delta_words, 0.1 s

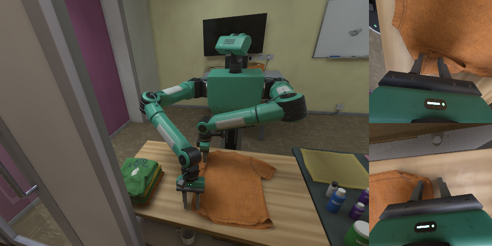R -17 641 464, -3 94 -34, -98 4 19, 40. L 71 635 755, -1 100 0, -19 0 -98, 40. Base. Camera 1458, -3 48 88, 100 7 0

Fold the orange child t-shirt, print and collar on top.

R right 1 down 2 near 1 tipaway 0 close 6 L right 0 B500500500
